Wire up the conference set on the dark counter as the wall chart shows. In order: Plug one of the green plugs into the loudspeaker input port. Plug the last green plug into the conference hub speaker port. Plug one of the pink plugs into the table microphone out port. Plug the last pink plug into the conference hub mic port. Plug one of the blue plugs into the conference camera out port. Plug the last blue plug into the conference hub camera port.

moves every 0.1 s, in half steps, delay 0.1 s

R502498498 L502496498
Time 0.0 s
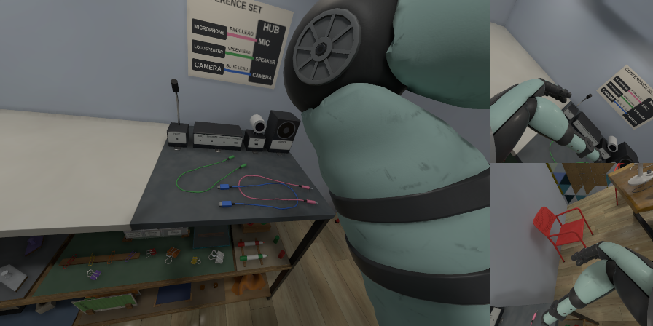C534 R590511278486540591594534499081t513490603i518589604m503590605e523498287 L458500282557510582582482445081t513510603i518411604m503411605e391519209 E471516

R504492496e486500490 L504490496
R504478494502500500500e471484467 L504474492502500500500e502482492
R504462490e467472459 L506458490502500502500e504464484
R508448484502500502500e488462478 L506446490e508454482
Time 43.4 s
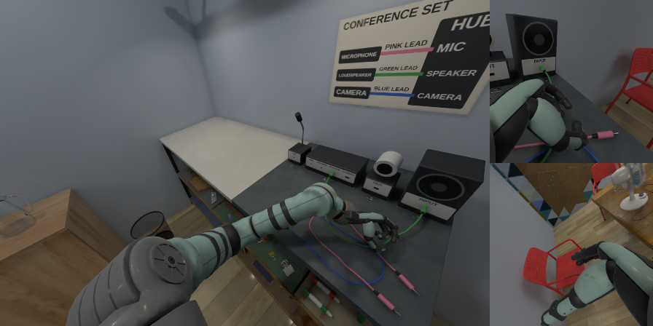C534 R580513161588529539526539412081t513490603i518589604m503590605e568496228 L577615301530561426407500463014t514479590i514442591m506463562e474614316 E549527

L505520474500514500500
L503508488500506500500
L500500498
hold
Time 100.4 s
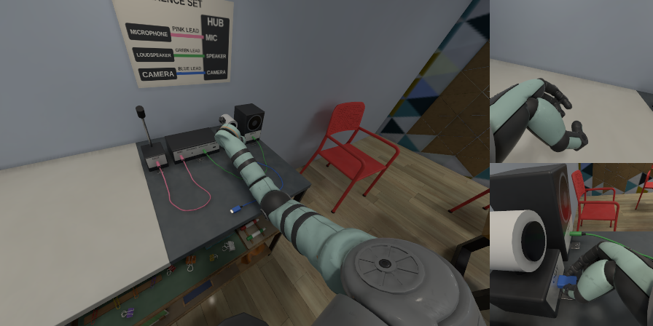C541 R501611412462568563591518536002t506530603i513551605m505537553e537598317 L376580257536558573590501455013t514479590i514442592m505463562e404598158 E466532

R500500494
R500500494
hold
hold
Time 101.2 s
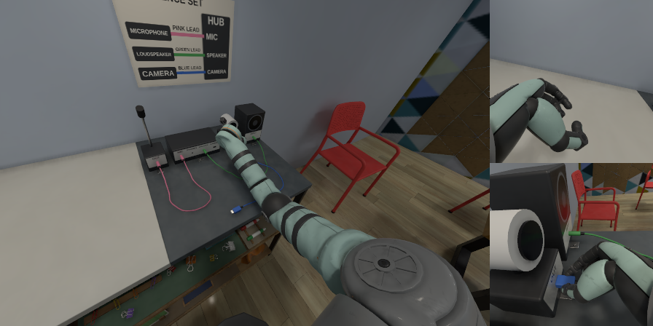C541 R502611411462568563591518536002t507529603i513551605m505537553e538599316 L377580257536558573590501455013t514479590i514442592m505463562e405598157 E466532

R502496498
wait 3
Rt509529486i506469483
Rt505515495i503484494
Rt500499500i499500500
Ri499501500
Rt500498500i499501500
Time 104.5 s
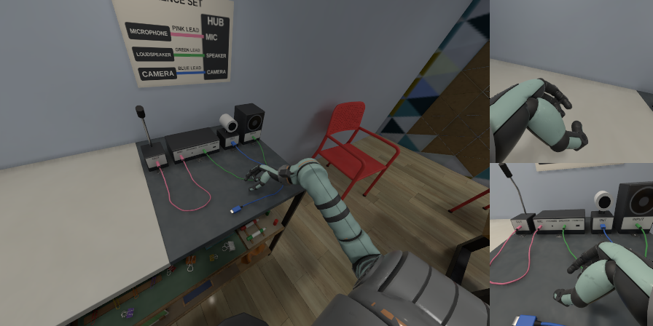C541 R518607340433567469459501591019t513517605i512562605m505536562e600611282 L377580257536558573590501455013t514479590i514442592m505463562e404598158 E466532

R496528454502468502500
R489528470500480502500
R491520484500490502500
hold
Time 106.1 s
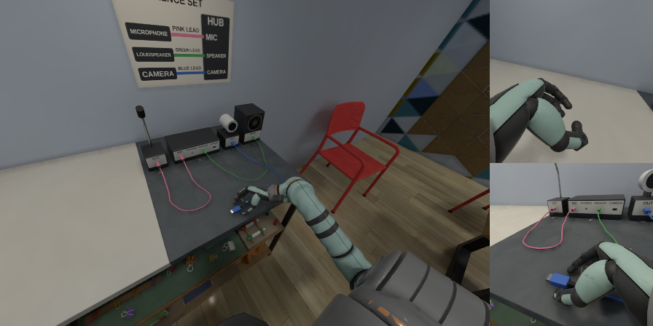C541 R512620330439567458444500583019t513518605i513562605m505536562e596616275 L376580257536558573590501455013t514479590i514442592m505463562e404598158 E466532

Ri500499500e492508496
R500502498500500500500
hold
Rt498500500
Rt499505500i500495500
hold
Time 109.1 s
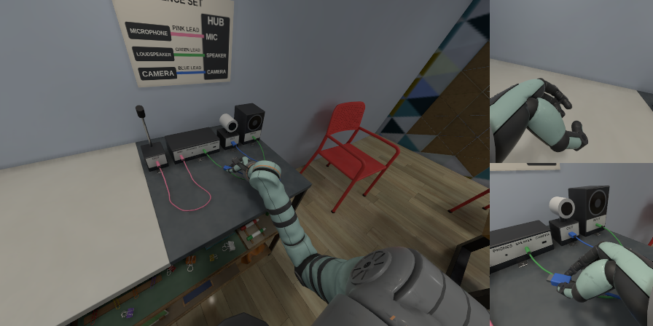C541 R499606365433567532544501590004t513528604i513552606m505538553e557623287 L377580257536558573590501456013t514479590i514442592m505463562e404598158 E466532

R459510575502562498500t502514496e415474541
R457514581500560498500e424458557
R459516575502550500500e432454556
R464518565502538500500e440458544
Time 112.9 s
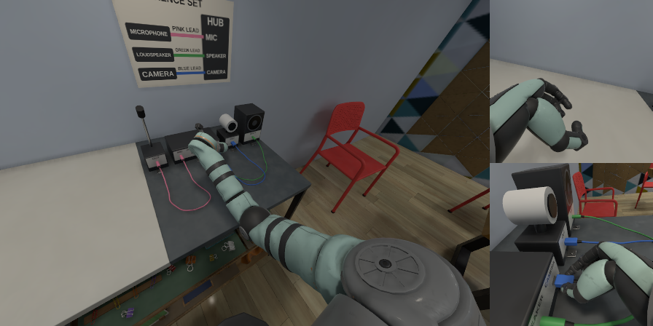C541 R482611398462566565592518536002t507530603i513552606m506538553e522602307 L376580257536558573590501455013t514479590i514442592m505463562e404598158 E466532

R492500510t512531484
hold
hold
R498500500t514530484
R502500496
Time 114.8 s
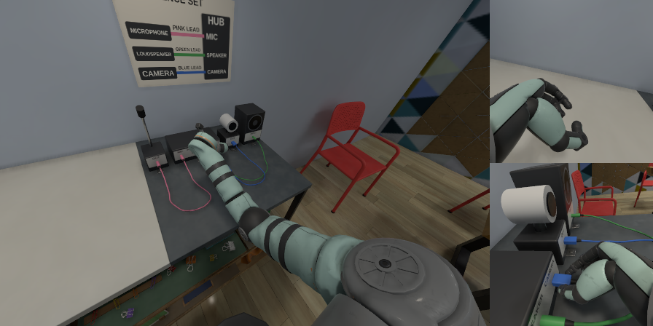C541 R483611396462566564592518536009t511525604i513556606m505537553e523603305 L377580257536558573590501455013t514479590i514442592m505463562e405598157 E466532

Ri500506499m500498506
Rt501496500i499502499m500499506
R504494496m500500505
R517476485502496502500e514510496
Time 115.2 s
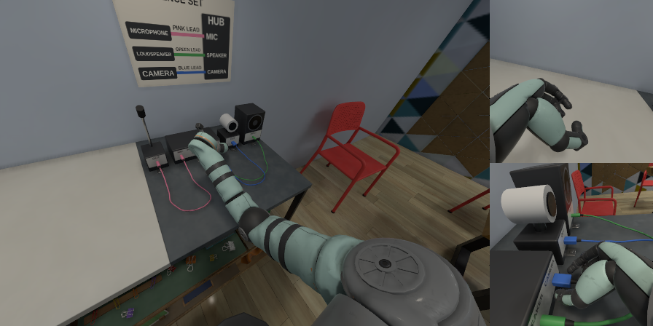C541 R483611396462566564592518536018t512518604i513562605m506536560e523603305 L377580257536558573590500455013t514479590i514442592m505463562e405598157 E466532

R531458471502492502500e524522489
R548446458504482502500
R560438450506472502500
R570436446508468504500e563538486
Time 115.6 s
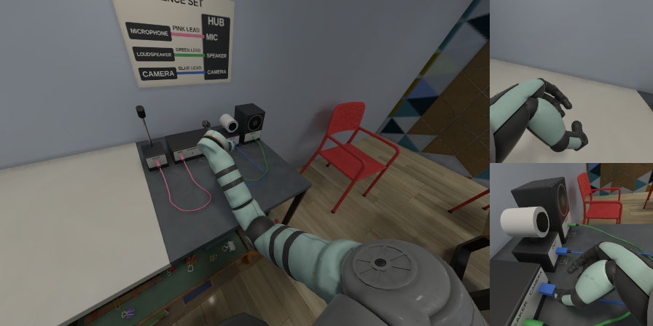C541 R492600387452563561585518549018t512518604i512561605m506536562e530611300 L377580257536558573589500455013t514479590i514442592m505463562e405598157 E466532

R572438447508464506500e576532495
R568444450506464506500e564524494
R564452456506466504500
R553460464506470504500
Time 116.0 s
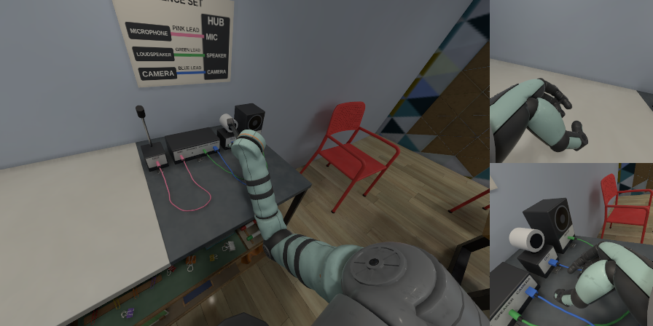C541 R505588375435558549569518570018t512518604i512561605m506536562e544617298 L377580257536558573589501455013t514479590i514442592m505463562e404598157 E466532

R539470471504478504500
R523482483502488502500
hold
hold
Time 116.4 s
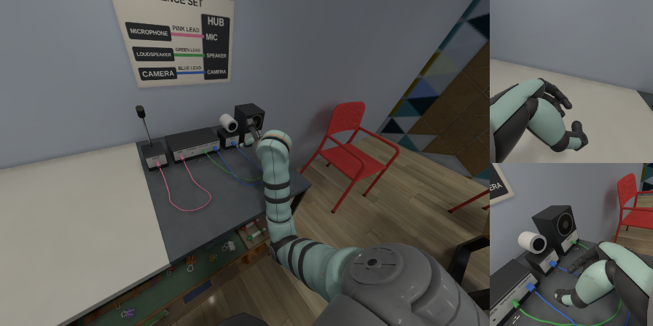C541 R510584371429556543561517578018t512518604i512561605m506536562e546618297 L377580257536558573590501455013t514479590i514442592m505463562e404598158 E466532

hold
hold
hold
hold
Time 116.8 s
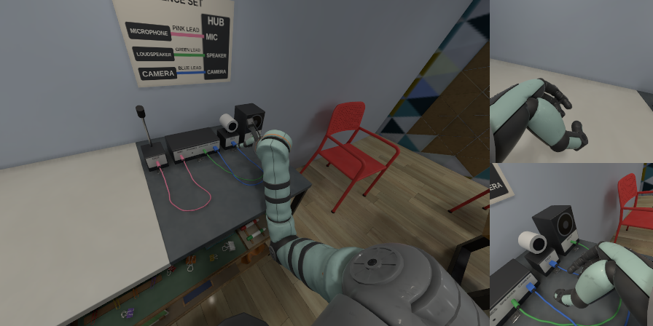C541 R510584371429556543561517578018t512518604i512561605m506536562e546618297 L377580257536558573590501455013t514479590i514442592m505463562e404598158 E466532

hold
hold
hold
hold
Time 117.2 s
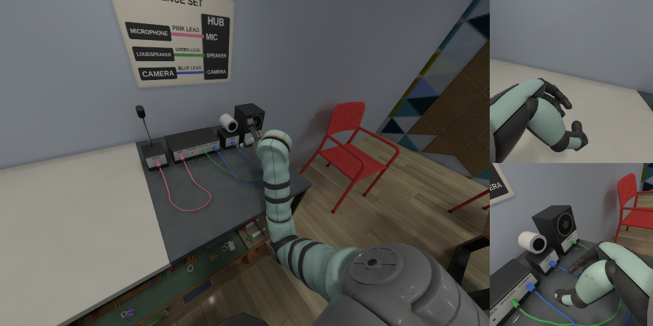C541 R510584371429556543561517578018t512518604i512561605m506536562e546618297 L377580257536558573590501455013t514479590i514442592m505463562e404598158 E466532

done
